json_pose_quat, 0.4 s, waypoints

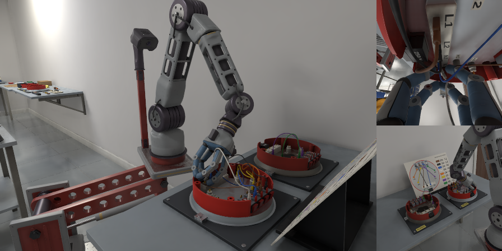R 294 -429 70, -63 -25 -73, 37 -93 1, 17, tips 18 -13 146, 18 20 148, -18 5 147, -18 -5 147. Base. Camera 22 -1037 414, 34 90 -27, 93 -36 -2
{"arm": {"position": [0.294, -0.429, 0.070], "rotation": [0.071, 0.914, 0.172, -0.360], "gripper": 0.017, "thumb": [0.018, -0.013, 0.146], "index": [0.018, 0.020, 0.148], "middle": [-0.018, 0.005, 0.147], "ring": [-0.018, -0.005, 0.147]}, "base": [0.000, 0.000, 0.000]}

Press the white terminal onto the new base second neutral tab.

{"arm": {"position": [0.296, -0.431, 0.076], "rotation": [0.070, 0.916, 0.172, -0.354], "gripper": 0.010, "thumb": [0.018, -0.014, 0.147], "index": [0.018, 0.011, 0.145], "middle": [-0.018, -0.030, 0.123], "ring": [-0.018, 0.030, 0.123]}}
